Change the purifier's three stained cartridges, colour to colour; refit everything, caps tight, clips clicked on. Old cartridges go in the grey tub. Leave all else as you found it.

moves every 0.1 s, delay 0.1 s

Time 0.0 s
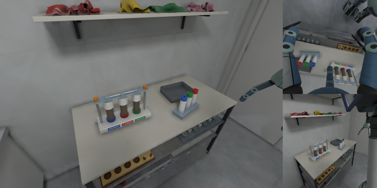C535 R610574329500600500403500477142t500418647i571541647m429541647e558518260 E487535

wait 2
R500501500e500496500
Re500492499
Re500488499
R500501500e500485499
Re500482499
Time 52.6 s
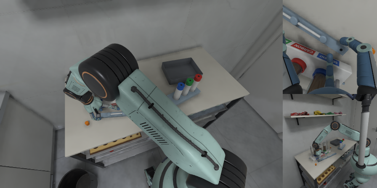C555 R444674333522597502403522490096t500394633i530517648m476514647e485555299 E481555

R500497501500501500500t500518511i507505499m487508500
R501484501501507500500t500536514m487508500
R504469503503515501500
R508460506506527503500t500526504
R510458508508538503500t500521500
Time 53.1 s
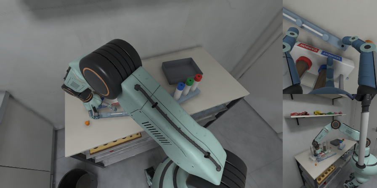C555 R445665334521598502403521508089t500427647i536521647m464521647e491547297 E481555

R510461509508543503500t500520500
R509465510508544504500t500517500
R507469512507544504500t500513500
R506471512506544503500t500500499i498498499m502499499
R506473513506545503500t500503499i493496498m507496498
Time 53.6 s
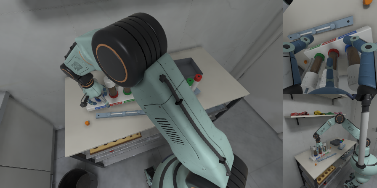C555 R449645339515599501439508579072t500454647i537522647m463522647e500536296 E481555

R504475514506545503500t500502500i498499500m502499500
R504478515505544503500t500509499i494497499m506497499
R503479516505545504500t500503501i504502501m496502501
R503481517505545504500t500501500
R503483518504544503500
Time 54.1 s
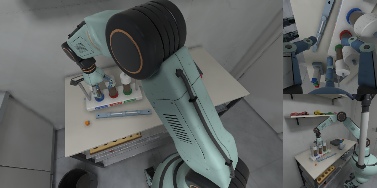C555 R451632347509600501520497598064t500458646i533520646m466520646e506533297 E481555

R502485520503545503500
R503488521503545503500
R504492523502544503500
R504495524502544503500
R504499525501543503500
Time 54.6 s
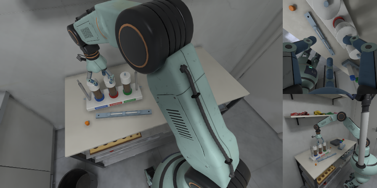C555 R453625359504600500587497549069t500457646i537521647m463521647e508535302 E481555

R505504524501538503500
R504508519501525502500
R503510512500512501500
R502507506500504500500
hold
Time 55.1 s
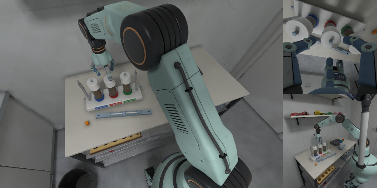C555 R455629369500600499600500502069t500457646i537521647m463521647e508539307 E481555

hold
hold
R500512499
R500523499
R500524499
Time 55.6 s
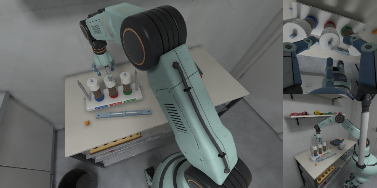C555 R455632369500600500600500502069t500457646i537521647m463521647e507540308 E481555

R500518500
R501510500
hold
R500500500
hold
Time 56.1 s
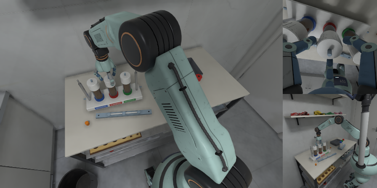C555 R455639369500600500600500502069t500457646i537521647m463521647e507542309 E481555

Rt500505500i496497500m504498500
hold
Ri495497500m504498500
Rt500505500i495498500m504497500
Ri495498500m504497500
Rt500501500i499500500m504497500
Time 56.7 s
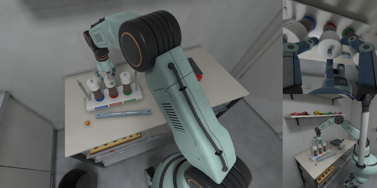C555 R455639369500600500600500502058t500463646i532518647m468519647e507542309 E481555

Rt500503500i495497499m504498499
Rt500509497i487492495m512493496
Rt500516495i479488492m519489493
Rt500517495i478487491m521488492
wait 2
R500499500500487500500t500516495
R500499500500472500500
R500499499500459500500i481486492m522491492
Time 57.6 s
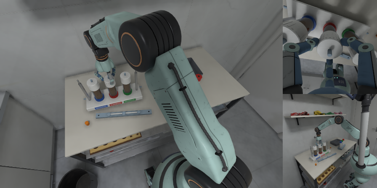C555 R455639369500600500599500515054t500465646i529519646m468515646e507542309 E481555

R500499499500450500500i482485492m524493492
R500499499500446500500
R500499499500446500500
R500499500500447500500
R500499500500446500500
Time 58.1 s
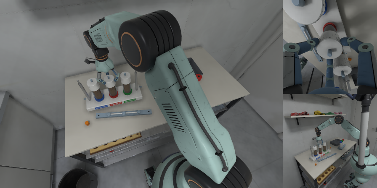C555 R455639369500600500546500589055t500465646i531517646m470518646e507542309 E481555

R500499500500446500500
R500499500499446500500
R500499500499447500500
R500499500500447500500
R500499499500447500500m520489492
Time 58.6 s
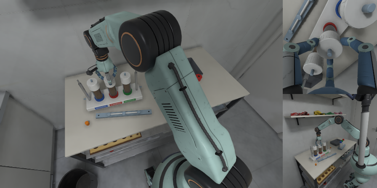C555 R455639369500600500448500585054t500465646i531517646m470518646e507542309 E481555

R500499500500447500500
R500499500500447500500
R500499500500447500500
R500499500500446500500
R501499500500447500500
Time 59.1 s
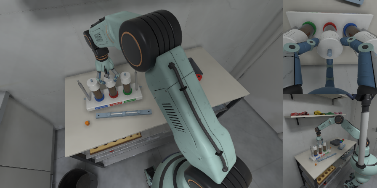C555 R455639369500600500400500501054t500464646i531517646m470517646e507542309 E481555

R501499500500447499500
R500499500500446499500
R500499500500447500500
R501499500500451500500
R501499500500469500500
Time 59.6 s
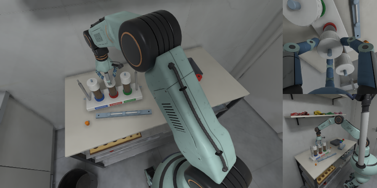C555 R455638369500600500446500416054t500465646i531517646m470517646e507542309 E481555

R500500500500489500500
hold
hold
R500499500500501500500t500512497i484490495m516492495
R500499500500502500500t500504499i494497499m506497499
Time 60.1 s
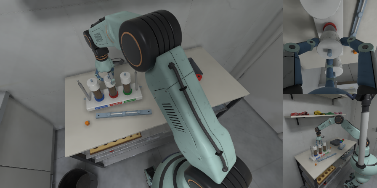C555 R455638369500600500462500407054t500465646i531517646m470517646e507542309 E481555

R500500500500504500500t500499500i501501500m499500500
R501500500500506500500t500497500i502502500m497501500
R501500500500516500500t500495500i504502500m495502500
R500500500500529500500t500493500i505504500m494503500
R500500500500543500500t500496500i504503500
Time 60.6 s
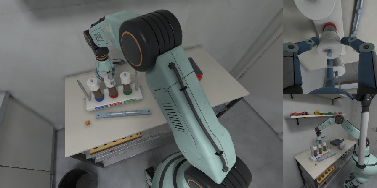C555 R455638369500600500445500417063t500460646i534519647m466519647e507542309 E481555

R500500500500553500500
R500500500500557500500m499501500
R500500500500558500500
R500500500500558500500
R500500500500558500500
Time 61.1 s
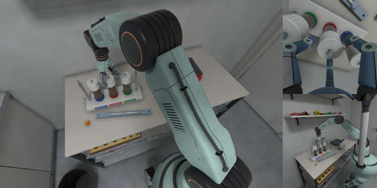C555 R455638369500600500400500504070t500457646i537522647m463522647e507541309 E481555

R500500500500558500500
R500500500500558500500
R500500500500559500500
R500500500500559500500
R500500500500558500500
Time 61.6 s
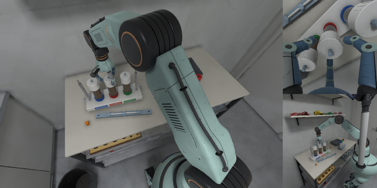C555 R455638369500600500459500591070t500457646i537522647m463522647e507542309 E481555

R500500500500558500500
R500500500500558500500
R500500500500559500500
R500500500500558500500
R500500500501558500500
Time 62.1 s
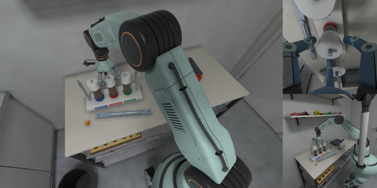C555 R455638369500600500564500577070t500457646i537522647m463522647e507542309 E481555

R500500500501558500500
R500500500500555500500
R500500500500535500500
hold
hold
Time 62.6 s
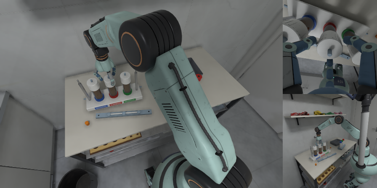C555 R455638369500600500600500502070t500457646i537522647m463522647e507542308 E481555

hold
R500500500500499500500t500505500i496497500m504497500
R500500500500498500500
R500500500500498500500t500505500i496497500m504497500
R500500500500498500500t500505500i495497500m505498500
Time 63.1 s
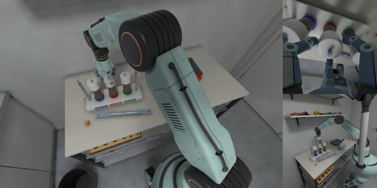C555 R455638369500600500600500504062t500462646i534519647m466519647e507542309 E481555

R500500500500496500500t500505500i495497500m505498500
R500500500500494500500t500499500i498499500m505498500
R500500500500484500500t500503500i496497499m504498499
R500500500500472500500t500510497i488493496m512493496
R500500500500458500500t500517495i480488492m519490493
